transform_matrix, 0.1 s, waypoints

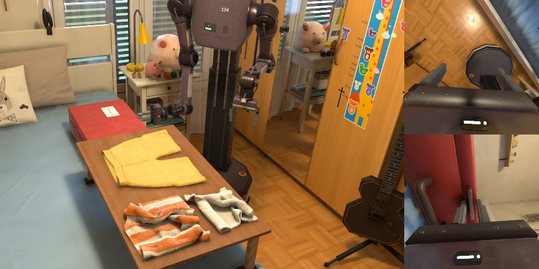R 234 -370 681, 74 -68 0, 0 0 100, 22. L 304 220 825, 0 0 -100, 0 -100 0, 110. Base. Camera 2079 562 1751, -83 -25 -49, -33 94 6
right matrix: 0.678 -0.001 0.735 0.234 0.735 0.000 -0.678 -0.370 0.001 1.000 0.000 0.681; gripper: 0.022
left matrix: 1.000 0.000 -0.003 0.304 0.000 -1.000 -0.001 0.220 -0.003 0.001 -1.000 0.825; gripper: 0.110
base: 0.000 0.000 0.000

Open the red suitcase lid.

right matrix: 0.678 0.008 0.735 0.235 0.735 -0.012 -0.678 -0.370 0.003 1.000 -0.014 0.681; gripper: 0.017
left matrix: 1.000 0.000 -0.001 0.304 0.000 -1.000 0.000 0.220 -0.001 0.000 -1.000 0.825
base: 0.000 0.000 0.001
